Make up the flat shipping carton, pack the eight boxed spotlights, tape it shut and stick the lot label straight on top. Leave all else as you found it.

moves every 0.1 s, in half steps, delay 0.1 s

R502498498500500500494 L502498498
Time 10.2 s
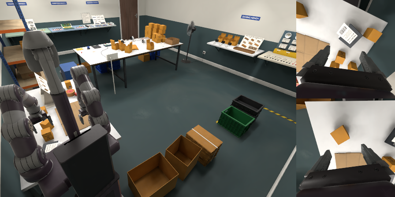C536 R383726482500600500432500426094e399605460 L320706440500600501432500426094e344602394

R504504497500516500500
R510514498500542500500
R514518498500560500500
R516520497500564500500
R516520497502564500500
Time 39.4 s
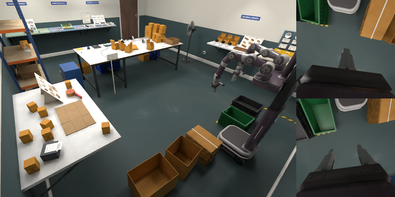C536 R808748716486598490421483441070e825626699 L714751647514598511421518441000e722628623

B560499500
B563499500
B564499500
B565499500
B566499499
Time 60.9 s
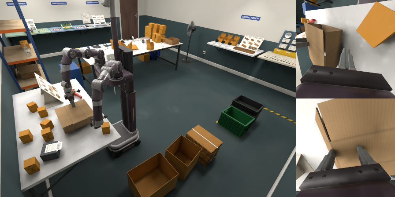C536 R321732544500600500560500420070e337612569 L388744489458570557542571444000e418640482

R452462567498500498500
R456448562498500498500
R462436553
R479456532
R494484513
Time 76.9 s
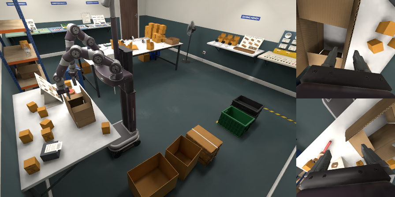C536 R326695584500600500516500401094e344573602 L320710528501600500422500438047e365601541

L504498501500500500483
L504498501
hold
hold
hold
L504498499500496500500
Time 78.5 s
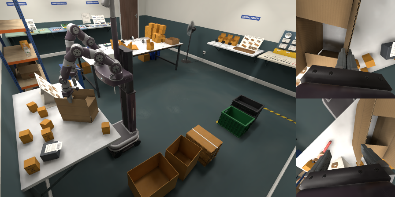C536 R326695584500600500516500401094e344573602 L334711523499600500503500400007e371596537

R501516506504500487500 L521498507500470500500
R499534506506500477500
R502550486503500481500
R508556464501500492500
R513546445500500498500 L504498501
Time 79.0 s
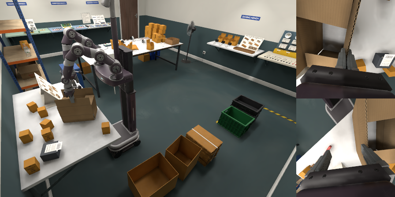C536 R326703583513599503516501401094e336580598 L336711524499600500516500401007e372595537

R515534435
R516542437
R512560449 L501496504502500500523
R509570470
R506566487 L500494502
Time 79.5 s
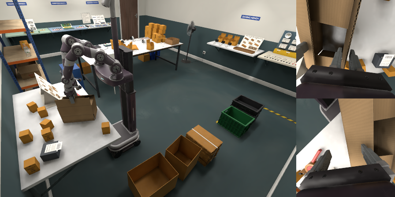C536 R329718567513599502516499401094e335595582 L336710524499600499516500401030e372594537

R504542499 L500472502
R503516504 L500446502
L502434502
L503438495500500498540
L506464463502500498540
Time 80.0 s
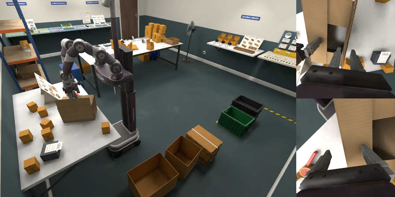C536 R329722566513599501517498401094e334599580 L337699524499600499516500401030e376588539

L510490427502500500540
L515500410500500500524
L516508416
L508538464
R503508508 L498566514
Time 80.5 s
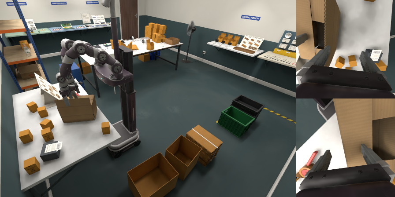C536 R329722566514599501516498401094e333599580 L340698505500600500516500401094e380588529

L492556552
R503508508 L487534571
L490538573
L492556564
L497570543
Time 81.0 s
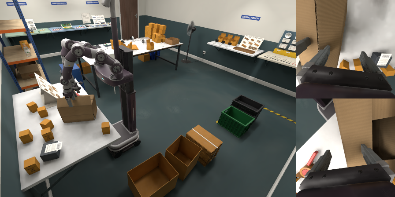C536 R329722566513599501516498401094e333599580 L337711520499600500516500401094e373595533

L500572522
L501548508
R503500506 L504514501
R503464506 L504464499
R503422506 L504424499
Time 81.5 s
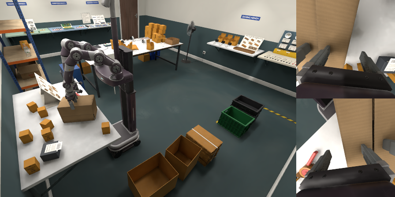C536 R329721566514599501516499401094e334599580 L336720524499600501516501401094e368603535

R505398503 L502404502
R505400503 L505406503
R503438504 L505442503
R500478502 L500480502
hold
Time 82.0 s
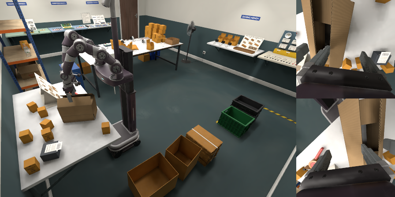C536 R330701567513599502516500401094e341582589 L337701525499600500516500401094e376588539

hold
hold
hold
R507496503 L507496503
R505498503 L507498503
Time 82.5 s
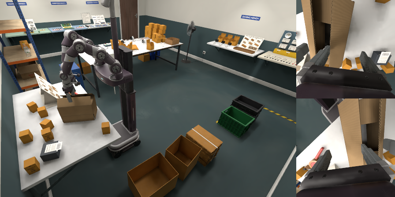C536 R329701566514599503516500401094e341582589 L336701524500600500516500401094e376588539

hold
hold
hold
R502498502
R491498522496484501476
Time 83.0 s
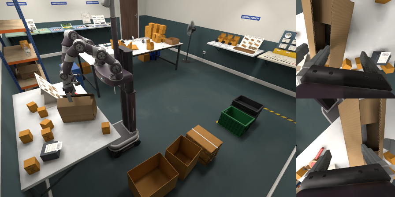C536 R329701567514599503516500401094e341582589 L337701525500600500516500401094e376588539

R471500556494458501500
R456508578492440503500
R453518585492434503500
R453528581492432503500
R456538578494432503500
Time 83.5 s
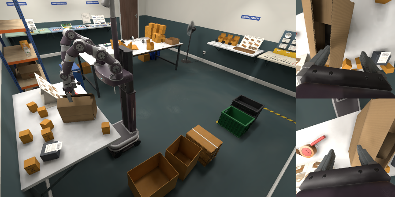C536 R320704583511599501558494419070e334582597 L337701525500600500516500401094e376588539

R460546574495434505500
R459554572495432505500
R461558567495432505500
R462562567495432505500
R462564565497434507500
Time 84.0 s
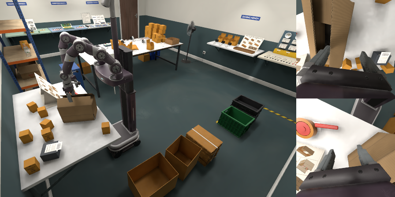C536 R308718602508600500595492470070e319591607 L337701525500600500516500401094e376588539

R462566565497432507500
R466566562497432505500
R466566562497432505500
R466566562497432507500
R465564560497434507500
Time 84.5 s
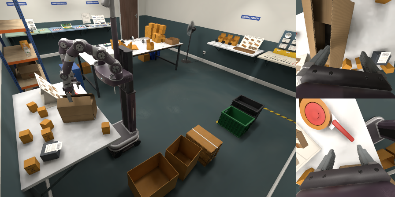C536 R298736620504600501594496533070e306608619 L337701525500600500516500401094e376588539

R463564561497432507500
R459562559497432507500
R465546548499448504500
R482520523500476502500
hold
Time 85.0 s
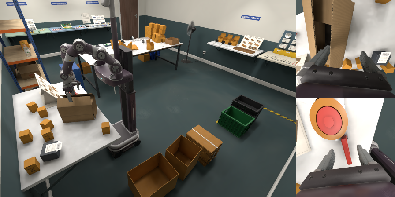C536 R290752635501600500563500578070e298625634 L336701525500600500516500401094e376588539

R496496499
hold
hold
hold
hold
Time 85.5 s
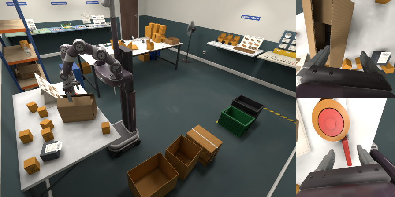C536 R289752635500600500563500578070e298626634 L337701525500600500516500401094e376588539

R502496500 L504496499
R502488500e500490498 L504488499e498490498
R504472499e500476500 L502474500e496474499
R504462499e500464500 L502462500e496464499
R504464499e500468500 L504464499e498466498
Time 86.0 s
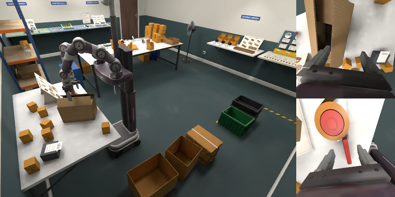C536 R289748635500600500563500578070e298623634 L336697525500600500516500401094e376585539

R504474499 L504474499e500478498
Le500494498
hold
hold
hold
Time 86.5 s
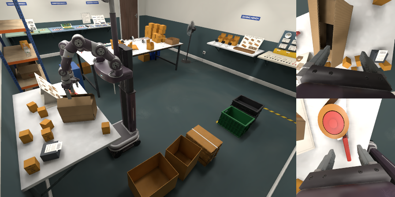C536 R289744635500600500563500578070e298618634 L337693525500600500516500401094e376580539

hold
R504528501500500500486
R502558502
R500570502
R498568502500500502500
R500560500
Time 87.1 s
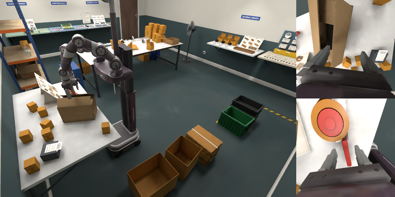C536 R289754635501600500563500578056e297628634 L337693525500600500516500401094e376580539

R502550500
R500544500
R500542500500500502460
R500524500500500502460
R500506500500500502460
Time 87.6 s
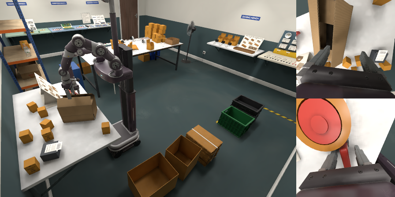C536 R289770635500600500562500578028e298644634 L337693525500600500516500401094e376580539

hold
R502500500500500500500
hold
hold
hold
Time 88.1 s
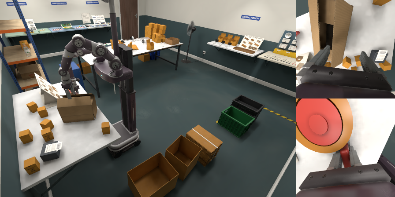C536 R289770635500600500562500578026e298644634 L337693525500600500516500401094e376580539

R500496498500504500500 L498500498500502500500
R501472494500528500500 L469510487500520500500
R500446490500554500500 L439522476500540500500
R496432487500564502500 L424528470500550500500
R501432484500564502500 L428526471500548502500
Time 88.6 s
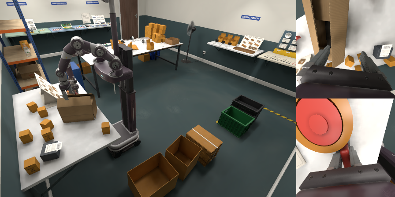C536 R289765634501600500577499563026e298638633 L330695522500600500501500400094e372585537

R501432482500564502500e512438484 L459516483500530502500e481536493
R501434482500566502500e515440481 Le493516495
R501432480500566502500e519440483
R500432478500564500500
R498434476500564500500 L502496500500500502500
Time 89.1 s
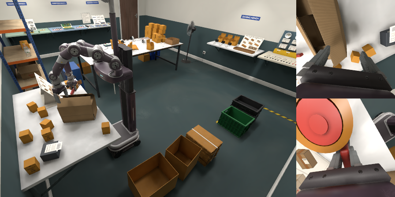C536 R289747629500600500600500505026e300621629 L320699519501600500478500402094e367594536

R498436474500566502500
R497436472500566502500
R499436472500564500500
R501438471500564500500 L504498499
R501438469500566500500
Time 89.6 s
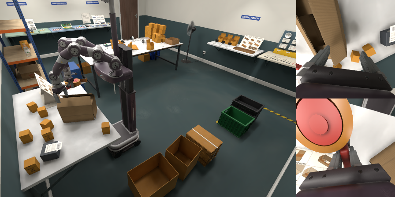C536 R288731622500600500584500446026e304606624 L319699518500600500478500402094e367594535

R499438468500566500500
R498440466500564500500
R500442464500564500500
R500442462502564500500
R501444459502564500500
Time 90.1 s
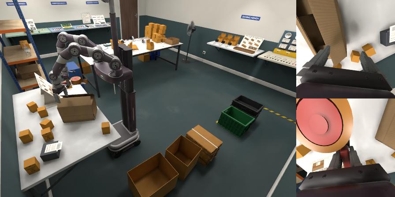C536 R288716613499600500535500406026e310593618 L319699518500600500478500402094e367594535

R501446457500564500500
R502450453498564498500
R502456449500564498500
R503462445500564500500
R504470440500564500500
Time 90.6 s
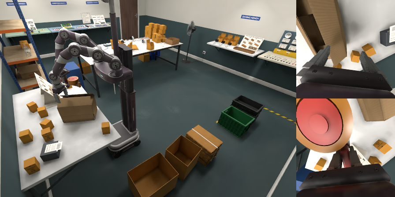C536 R287704601500600500474500403026e317584612 L319699518500600500478500402094e367594536

R506480438498564500500
R509490442498560498500
R506494463498538498500
R504494487500512498500
hold
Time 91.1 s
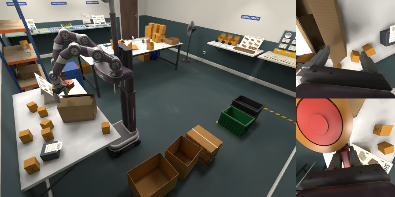C536 R288700587499600500428500431026e321584604 L319699518500600500478500402094e367594536

hold
hold
hold
L502500498
L501500496
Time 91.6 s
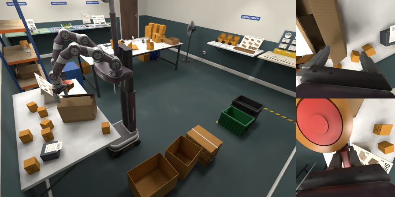C536 R288700587499600501428500431026e321584604 L319699518500600500478500402094e367594536

hold
hold
hold
B498498503
B491492510
B482483521
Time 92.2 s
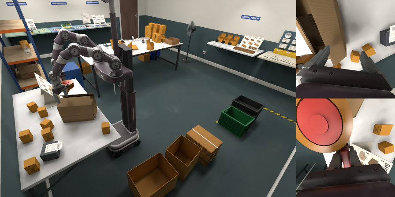C536 R288700587499600501428500431026e321584604 L319699518500600500479500402094e367594535

B473475532
B465468541
R504492510 B459462547
R501494504498500498500 B456458552
R498496500 B455457554
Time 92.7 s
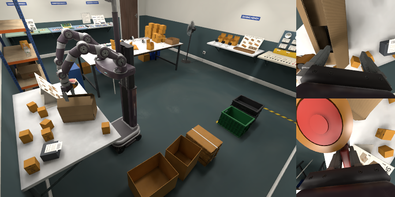C536 R295700592499600501437500422026e326583613 L335699527500600500491500400094e380594551

B455457553
B458460550
B462464545
B468471537
B476478528
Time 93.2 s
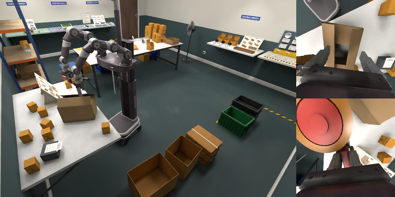C536 R303700601499600500453500412026e329584627 L354699545500600500510500401094e394594576

B486487516
hold
hold
hold
hold
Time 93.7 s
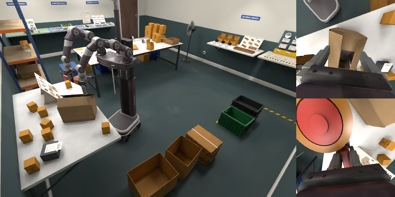C536 R305700603499600500458500409026e330584631 L360699550500600500516500401094e398595584

hold
hold
hold
hold
hold
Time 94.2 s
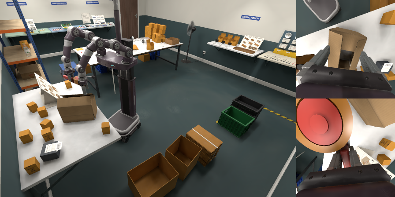C536 R305700604499600500458500409026e330583632 L359699551500600500516500401094e398594585

hold
R465460463482496513500
R428426423462492529500
R417416402453492536500
R424424399450494541500 L504502501
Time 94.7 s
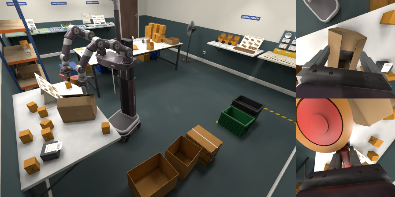C536 R297692595488598487462483409026e331580634 L360699551500600500516500401094e398594585

R434426397448494543500 L505526493
R445428402448494543500 L506548487500498500500
R459436414455486544500 L505554491
R469442426463476547500 L504550497498498500494
R472452444474468549500 L505542503
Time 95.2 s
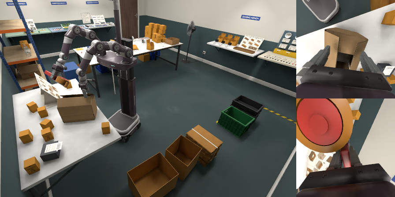C536 R278675569455571446486434426026e332580634 L360708549500600500517500401094e396601582

R472460454484462551500 L503536504500500502476
R467464459489460555500 L503538504
R461462460489462555500 L504540501500500500486
R455464461491462556500 L504542501
R457468461493462556500 L504540501
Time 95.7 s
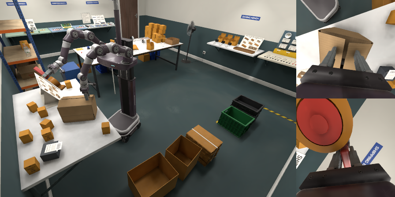C536 R268665556451536421544432441026e325589632 L360718549500600500517500401053e394609580

R469480459493460556500 L505528503
R484492454493458556500
R508512450493456554500
R534532450494456550500
R563562455495454545500
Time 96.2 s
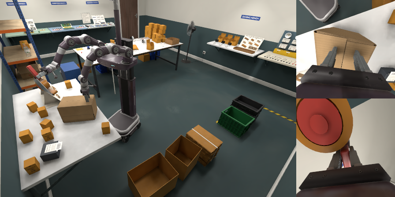C536 R261662543473510404589466471026e314608631 L360722549500600499517499401053e394612580

R587586461495452545500
R598600469494452539500
R598600478497458533500
R563562491499476520500
R526520500499490508500
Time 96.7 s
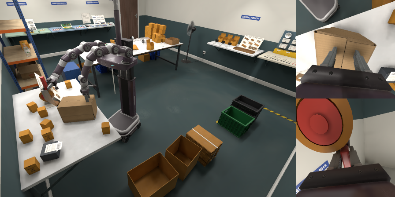C536 R281684532513502401599503513026e313640627 L360722549500600499517499401053e394612580

hold
hold
hold
R502496500498500502500
R512498502 L505512503
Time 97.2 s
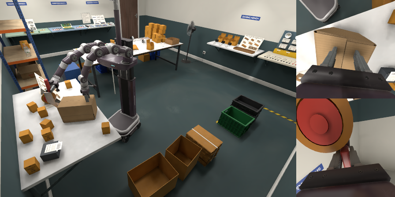C536 R284687532517503401598506517026e314643627 L360722549500600499517499401053e394612580

R529500505
R544500507e508464485
R548498508
R542500507501498494500
R525498502
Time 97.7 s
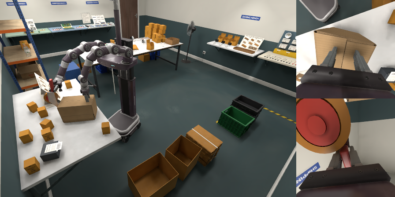C536 R291688534515502401598511516027e315636624 L360722549500600499517499401053e394612580

R514498500
hold
hold
R496498499
R483494497
R489476498
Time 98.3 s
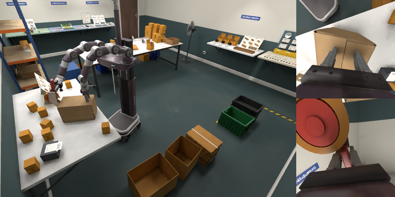C536 R292688534516503401598510516028e315636624 L360722549500600499517499401053e394612580

R500458500500500498500
R508448499
R512450500500498500500
R518454501498498502500
R525462502497498507500
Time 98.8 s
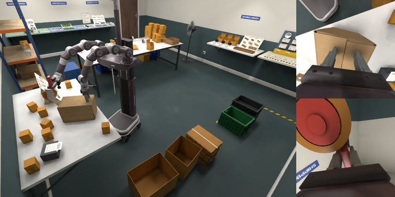C536 R291677534516503401598512516027e315625624 L360722549500600499517499401053e394612580

R535478504497498507500
R544492507499498504500
R552502508500498502500
R560504508500498500500
R566504509
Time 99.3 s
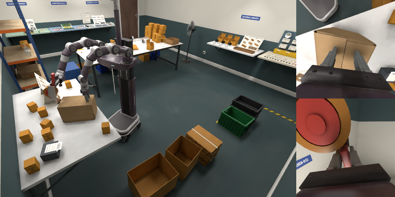C536 R298673535515502401596522515028e318618624 L360722549500600499517499401053e394612580

R569504511501498494500
R571506511503496493500
R571510511503496493500
R567512511503498493500
R560512510503498495500 L504508499502500500540
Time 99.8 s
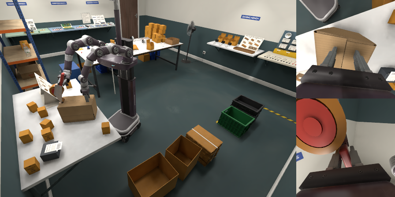C536 R315673538515501401595527515029e326612621 L360722549499600499517499401053e394613580

R546512509504498499500 L503484483501500504540
R534514507502498502500 L502462461499500508532
R530516507502500502500 L494462430497500517500
R530516507502500502500 L493480408496500523500
R528516508502498502500 L490494400496500527500
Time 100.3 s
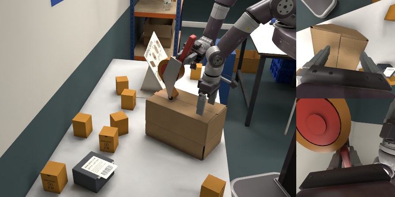C530 R535618527439501421575532443027e596555578 L556662502492600505441500420094e610558498

R523516487503498499500 L414496449519502525500
R523516487503498499500 L413500489521510529500
R526516484503500499500 L417506526524514533500
R539516478503500502500 L444522529517510524500
R554518467504498505500 L474536516510506514500
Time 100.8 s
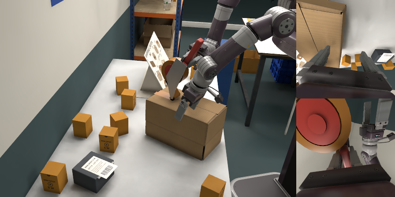C530 R539619524439501421573540445027e598555576 L536663497473593524436500424094e609570491

R565520457507498507500 L493526507
R570522451509500508500 L499510502
R568522450507500507500
R568522450507498507500
R569522452507498507500
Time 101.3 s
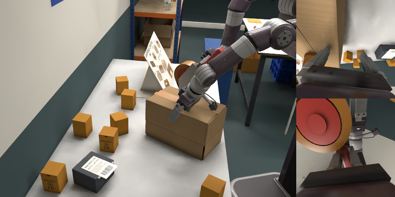C530 R555622512439501421566555449027e603555564 L533666499468590529433501425094e609578490

R569520452507498507500
R569520452508498506500
R569522452505498506500
R569522452505500506500
R569522452507500505500
